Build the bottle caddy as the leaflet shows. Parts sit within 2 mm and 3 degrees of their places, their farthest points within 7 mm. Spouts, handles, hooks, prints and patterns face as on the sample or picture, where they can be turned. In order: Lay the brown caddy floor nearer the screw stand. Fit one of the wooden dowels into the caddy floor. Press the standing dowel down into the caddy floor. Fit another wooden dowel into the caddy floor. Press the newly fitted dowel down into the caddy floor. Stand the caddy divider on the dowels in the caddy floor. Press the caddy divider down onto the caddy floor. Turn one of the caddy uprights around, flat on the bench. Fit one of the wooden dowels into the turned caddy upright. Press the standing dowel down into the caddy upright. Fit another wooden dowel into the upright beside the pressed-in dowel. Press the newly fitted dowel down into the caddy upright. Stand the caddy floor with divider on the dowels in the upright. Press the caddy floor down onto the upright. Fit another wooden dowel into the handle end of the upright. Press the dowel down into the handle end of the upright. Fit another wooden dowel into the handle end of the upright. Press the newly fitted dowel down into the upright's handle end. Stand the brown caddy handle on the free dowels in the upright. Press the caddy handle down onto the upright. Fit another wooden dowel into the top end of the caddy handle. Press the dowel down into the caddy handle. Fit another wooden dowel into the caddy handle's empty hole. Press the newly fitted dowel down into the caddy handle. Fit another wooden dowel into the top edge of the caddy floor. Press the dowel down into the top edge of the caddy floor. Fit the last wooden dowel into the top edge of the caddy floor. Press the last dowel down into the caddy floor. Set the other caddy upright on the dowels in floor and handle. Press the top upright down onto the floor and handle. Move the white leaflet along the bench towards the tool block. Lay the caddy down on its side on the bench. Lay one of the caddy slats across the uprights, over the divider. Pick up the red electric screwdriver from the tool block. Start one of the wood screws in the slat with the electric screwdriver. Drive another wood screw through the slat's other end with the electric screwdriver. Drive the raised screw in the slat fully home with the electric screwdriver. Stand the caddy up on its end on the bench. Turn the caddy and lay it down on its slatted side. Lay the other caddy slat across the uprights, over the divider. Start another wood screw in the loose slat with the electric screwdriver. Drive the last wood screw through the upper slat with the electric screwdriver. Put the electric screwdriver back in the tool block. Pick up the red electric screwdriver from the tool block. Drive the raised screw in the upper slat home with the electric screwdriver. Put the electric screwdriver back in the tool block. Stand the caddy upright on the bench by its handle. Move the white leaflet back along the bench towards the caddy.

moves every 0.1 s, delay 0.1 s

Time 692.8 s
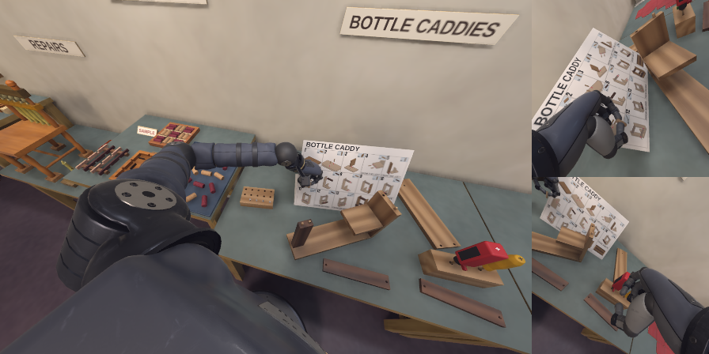C551 R638602257500600501520499598007t518531606i518563608m507544574r490540566l479539559e616552156 L550638357505600499406504466000t518462606i519443607m507455562r490458556l478458551e447590346 E540551

L548483487500505500500e548500506
L548483486500505500500
L547484486500505501500
L547483486500504501500
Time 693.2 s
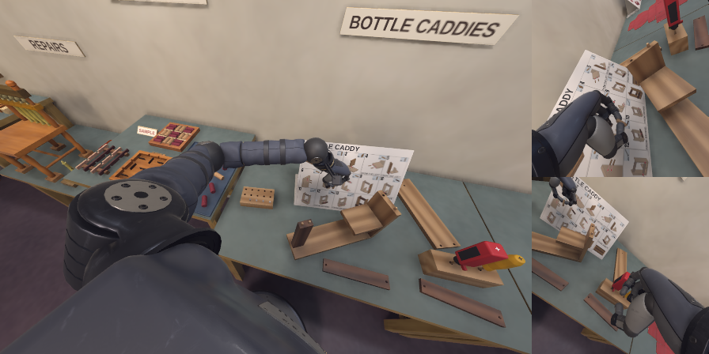C551 R638602257500600501520499598007t518531606i518563608m507544574r490540566l479539559e616552156 L571631351504600499403504474000t518462606i519443607m507455562r490458556l478458551e468590347 E540551

L548483486501504501500
L548484485501504501500
L546486485501505501500
L541490487501505501500
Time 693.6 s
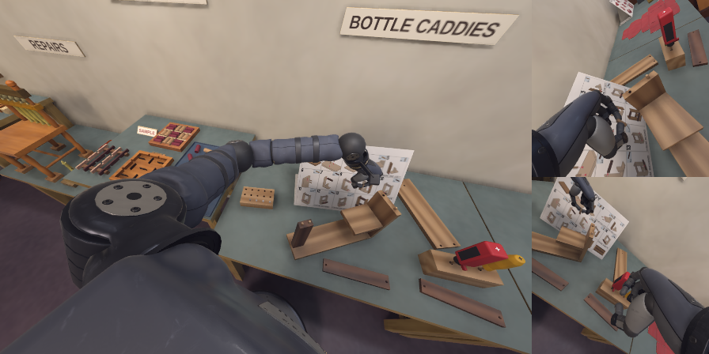C551 R638602257500600501520499598007t518531606i518563608m507544574r490540566l479539559e616552156 L591625345502600499402501480000t518462606i519443607m507455562r490458556l478458551e490587344 E540551

L534495489501505501500
L523500492
L513502496500502500500
L505501499
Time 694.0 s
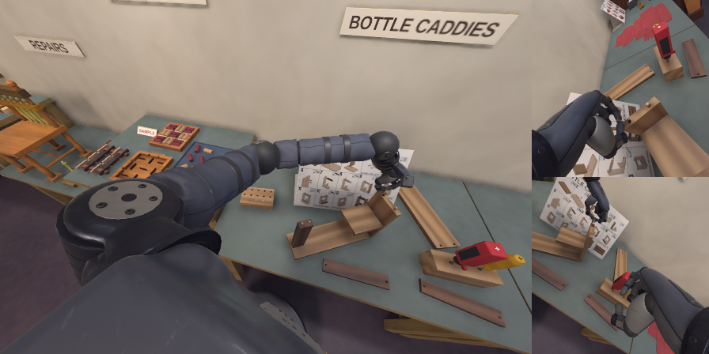C551 R638602257500600501520499598007t518531606i518563608m507544574r490540566l479539559e616552156 L604623341500600500401500486000t518462606i519443607m507455562r490458556l478458551e501584340 E540551

L501500500
hold
hold
hold
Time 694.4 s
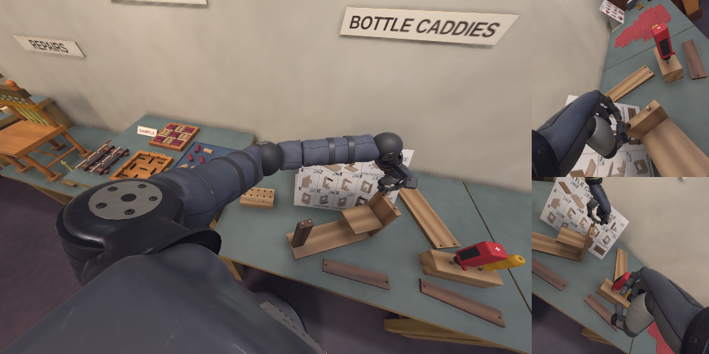C551 R638602257500600501520499598007t518531606i518563608m507544574r490540566l479539559e616552156 L605623341500600500401500487000t518462606i519443607m507455562r490458556l478458551e501584340 E540551

L500502500
L500504499
L500506499
L501506499
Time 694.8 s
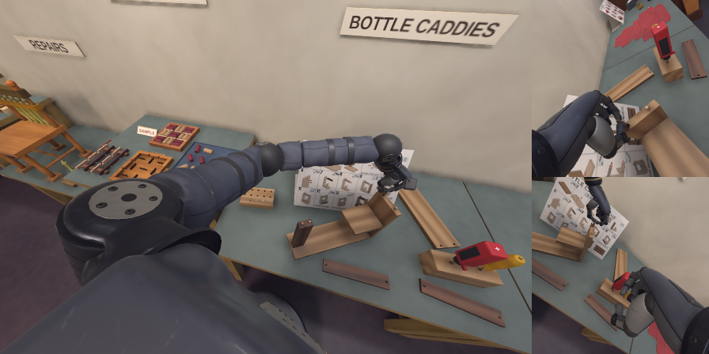C551 R638602257500600501520499598007t518531606i518563608m507544574r490540566l479539559e616552156 L605625341500600500401500487000t518462606i519443607m507455562r490458556l478458551e501585339 E540551

L500506499
L500505499
L500505500
L500504500
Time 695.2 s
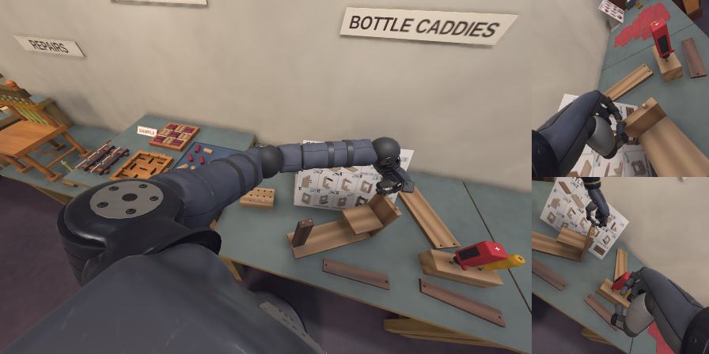C551 R639602257500600501520499598007t518531606i518563608m507544574r490540566l479539559e616552156 L605627340500600500401500487000t518462606i519443607m507455562r490458556l478458551e502586339 E540551

L500503500
L500502500
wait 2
Lt500498499i500501500
Lt500501500i500501500
Lt500502500i500499500
Lt500503500i500497500
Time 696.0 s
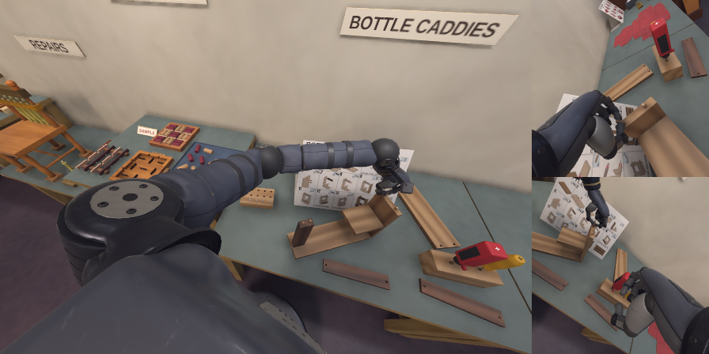C551 R639602257500600501520499598007t518531606i518563608m507544574r490540566l479539559e616552156 L605627340500600500401500487000t517464606i519443607m507455562r490458556l478458551e501586339 E540551

Lt500504501i499496500
Lt500503500
Lt500502500i499497500m500501505r500502503l500501501
Lt500501500i500498501m500501506r500502506l501502505
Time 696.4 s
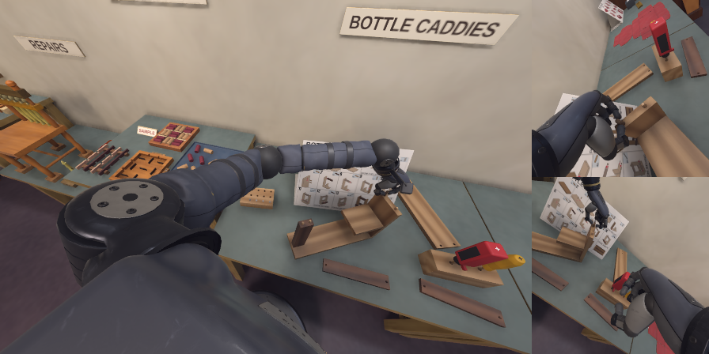C551 R638602257500600501520499598007t518531606i518563608m507544574r490540566l479539559e616552156 L605628340500600500401500487005t517467606i518439607m507455563r490458557l478459551e501586339 E540551

L500497500t500501501m500500506r500500505l500501504
L500493500t500501501m500500506r500500503l500501503
L501489500m500500505r500500502l500500502
L502486500t500501500m500501504r500500502e502491504
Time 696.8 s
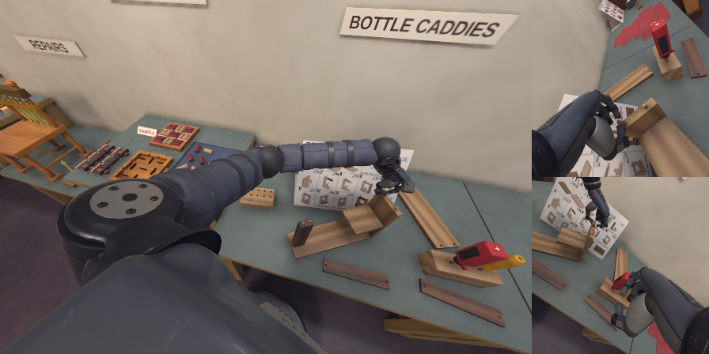C551 R638602257500600501520499598007t518531606i518563608m507544574r490540566l479539559e616552156 L605625340500600500401500487006t517468607i518438608m507456572r490459562l478460555e502585339 E540551

L505488500500501500500m500501503r500500502l501500502
L509492501r500500502
L511497501r500500502l500500502
L507502501r500500502
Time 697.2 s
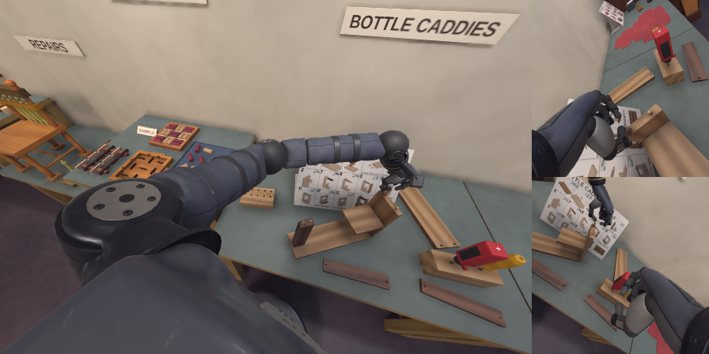C551 R638601257500600501520499598007t518531606i518563608m507544574r490540566l479539559e616552156 L609621341500600500401500488006t517469606i518438608m507457574r490459565l479460558e505581339 E540551

L503507500l500500502
L500510501
L500511501
L499513501
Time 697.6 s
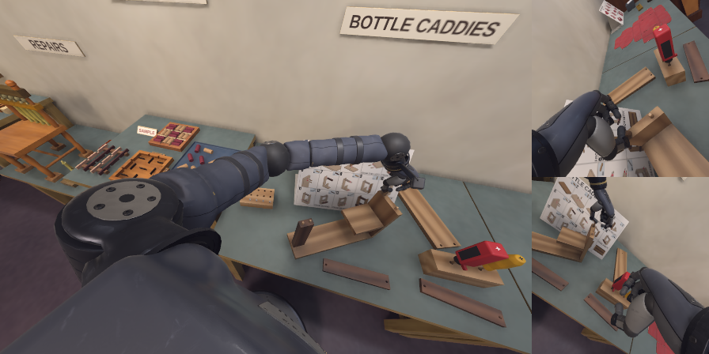C551 R639601257500600501520499598007t518531606i518563608m507544574r490540566l479539559e616552156 L610624341500600500401500488006t518468606i518438608m507457574r490459566l478460559e506583338 E540551

L500515500
L500516501
L500517501t500501502
L500517501t500502503
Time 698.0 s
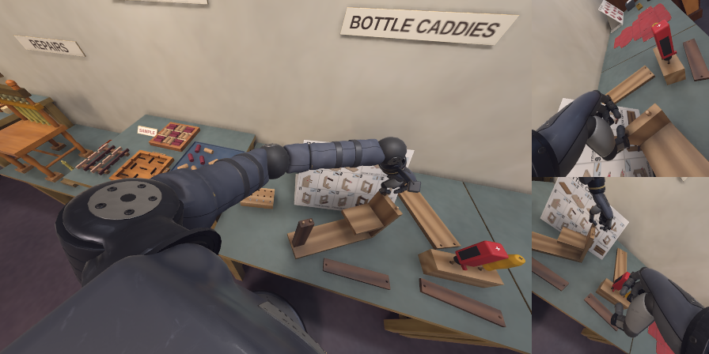C551 R639601257500600501520499598007t518531606i518563608m507544574r490540566l479539559e617552156 L610627341501600500401501488005t517467604i518438608m507457574r490459566l478460560e506584337 E540551

L501515501
L501515501
Lt501504505
hold
Lt502504506
Lt502505506
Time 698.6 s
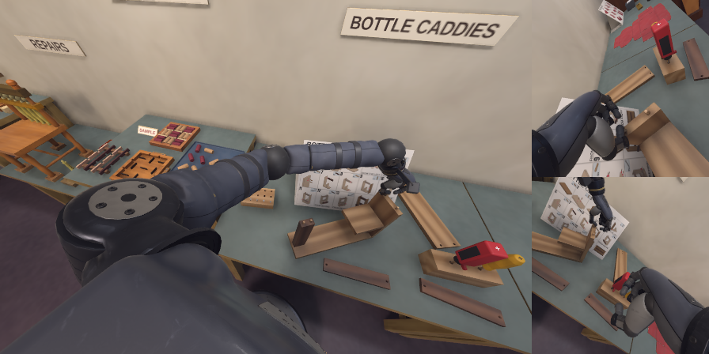C550 R639601257500600501520499598007t518531606i518563608m507544574r490540566l479539559e617552156 L610628341501600500401501488005t517467604i518438608m507457574r490459566l478460560e507584337 E540551

Lt502505507
L501514501
L501511501t502506507
L500506501t502506507
L499498501t501506507
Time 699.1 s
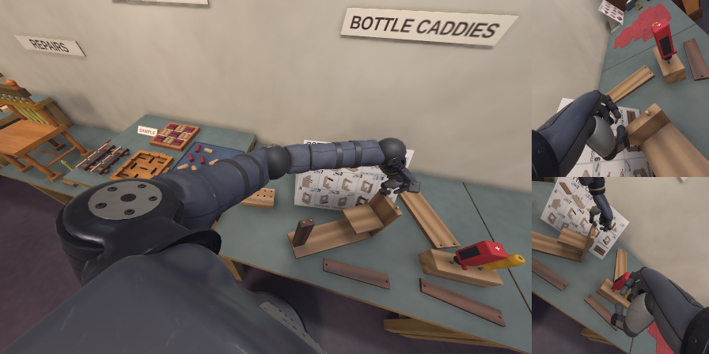C550 R639601257500600501520499598007t518531606i518563608m507544574r490540566l479539559e617552156 L610627341500600500401500488006t518468606i518438608m507457574r490459566l478460560e507584337 E540551

L495490502
L487482503500499499500
L476477506500498499500t500499499
L464480510500497500500t499496495e468496519
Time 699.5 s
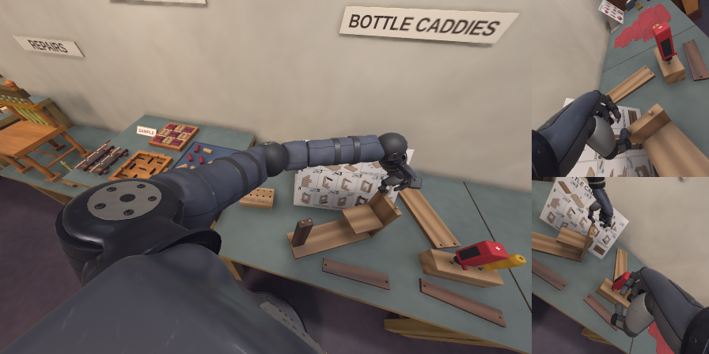C551 R638601257499600501520499598007t518531606i518563608m507544574r490540566l479539559e616552156 L606621342500600500401500487011t518474612i518438608m507457574r490459566l478460560e500583341 E540551

L456487513500497500500e460498520
L452493515500497500500
L450495515500497500500
L449495515499497501500t500499499
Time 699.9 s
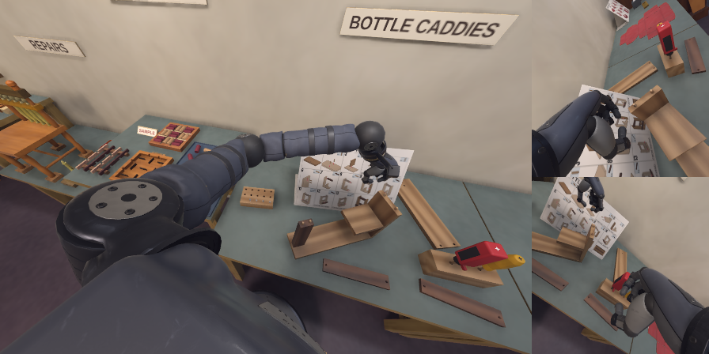C551 R638602257499600501520499598007t518531606i518563608m507544574r490540566l479539559e616552155 L587617347501600501402501482007t518470607i518438608m507457574r490459566l478460560e482583348 E540551

L449495515499497501500
L449493515500497501500
L449493515500497500500
L450492515499497500500
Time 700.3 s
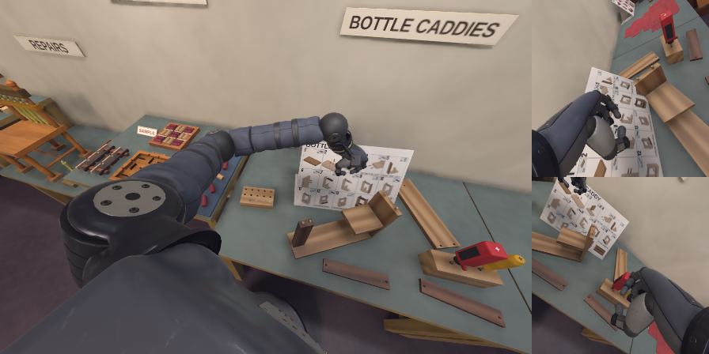C551 R638602257499600501520499598007t518531606i518563608m507544574r490540566l479539559e616552156 L566614354501600501403501478006t518468606i518438608m507457574r490459566l478460560e460582351 E540551

L450491515499497501500e451486501
L451491515500497501500
L451491515500497500500
L451491514500497500500
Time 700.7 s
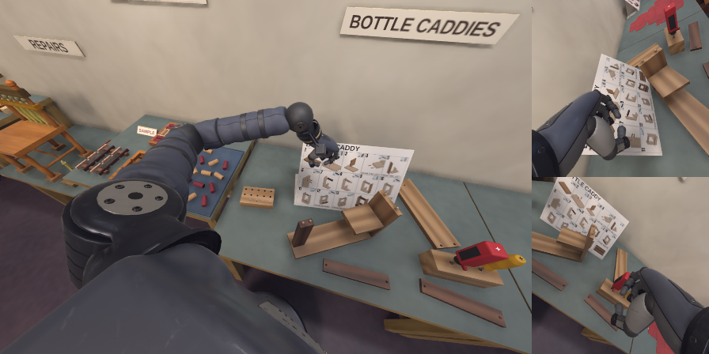C551 R638601257499600501520499598007t518531606i518563608m507544574r490540566l479539559e616552156 L544610360501600501404501473006t518468606i518438608m507457574r490459566l478460560e439576350 E540551

L451491515500497501500
L451491515499497501500
L451492515499497500500
L451491514500497500500
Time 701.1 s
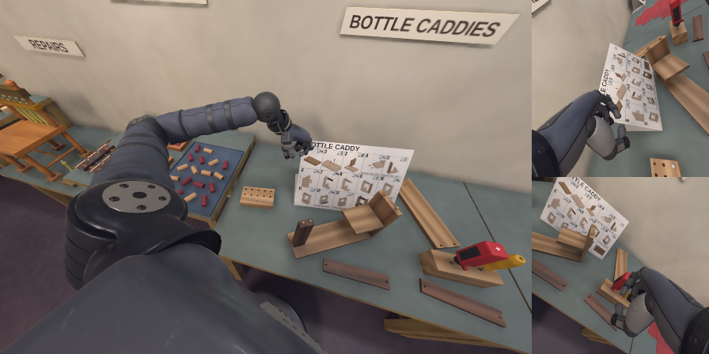C551 R639601257500600501520499598007t518531606i518563608m507544574r490540566l479539559e616552156 L523606366500600500405500468006t518469606i518438608m507457574r490459566l478460560e419566344 E540551

L454491513500497500500
L459492512500497500500
L468494510
L479496507
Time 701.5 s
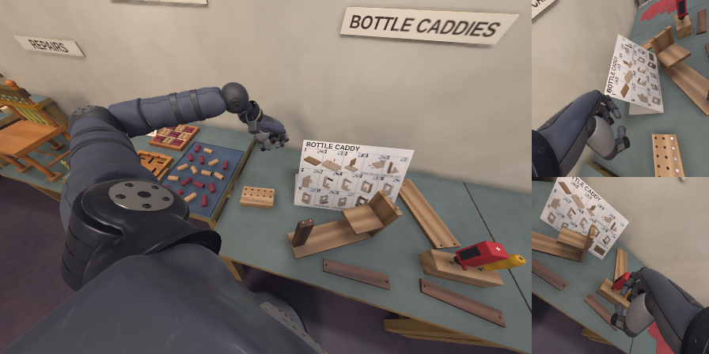C551 R639601257500600501520499598007t518531606i518563608m507544574r490540566l479539559e616552156 L504602372501600501407501464006t518469606i518438608m507457574r490459566l478460560e406555335 E540551

L489499504500499501500
hold
hold
hold
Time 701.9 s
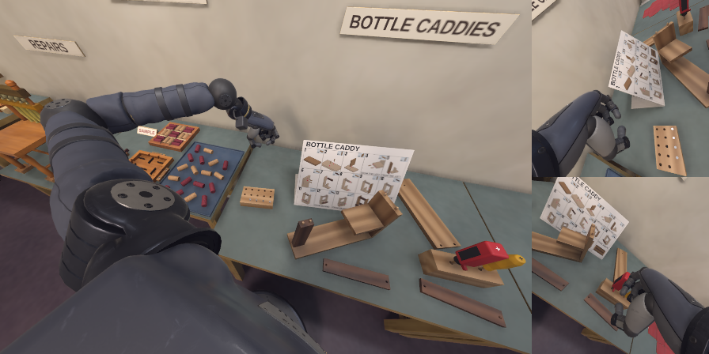C551 R638601257500600501520499598007t518531606i518563608m507544574r490540566l479539559e616552156 L500602373500600501407500464006t518469606i518438608m507457574r490459566l478460560e404553334 E540551

L500499500
hold
R500499500e500503500 L500499500e500502500
Re500507500 Le500507500
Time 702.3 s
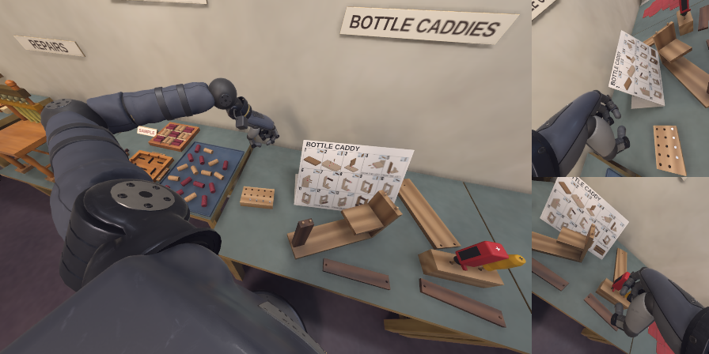C551 R639601257500600501520499598007t518531606i518563608m507544574r490540566l479539559e616552156 L500601373500600501407500464006t518469606i518438608m507457574r490459566l478460560e404553334 E540551

Re501511501 Le500511500
Re501514501 Le500514500
Re501517501 Le501517501
Re501519502 Le501519501
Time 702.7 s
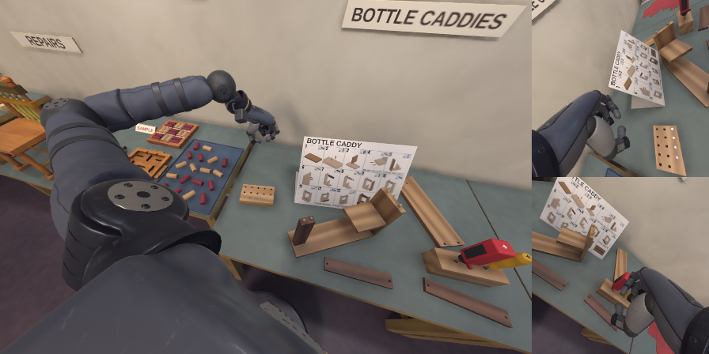C551 R638595257500600501520499598007t518531606i518563608m507544574r490540566l479539559e616552156 L500595373500600501407500464006t518469606i518438608m507457574r490459566l478460560e404552334 E540551

Re502519502 Le502520502
Re502519503 Le502520502
R500500500e502518503 Le503519502
Re502517503 L500500500e503517503
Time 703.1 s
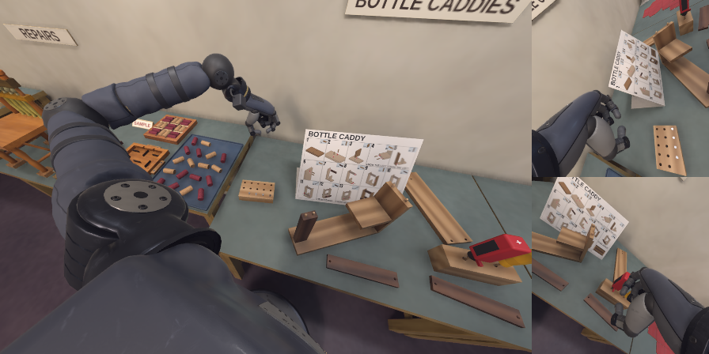C551 R639587257500600501520499598007t518531606i518563608m507544574r490540566l479539559e617552157 L500587373500600501407500464006t518469606i518438608m507457574r490459566l478460560e405552335 E540551

Re502514503 Le502514502
Re502510502 Le502510502
R500500500
hold
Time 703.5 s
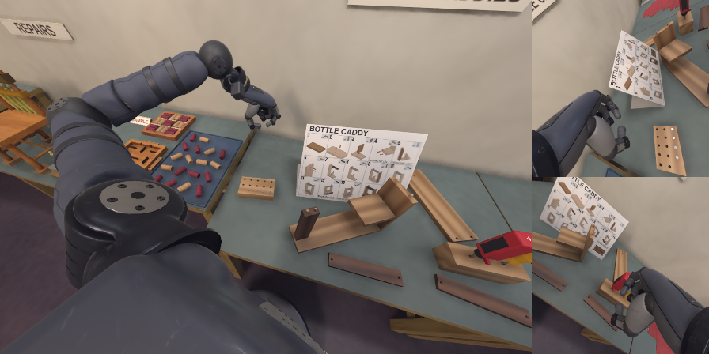C551 R638582257500600501520499598007t518531606i518563608m507544574r490540566l479539559e617552157 L500583373500600501407500464006t518469606i518438608m507457574r490459566l478460560e406553335 E540551

hold
L500501500 B503500504
B511500517
R500501502 L500501501 B523501536
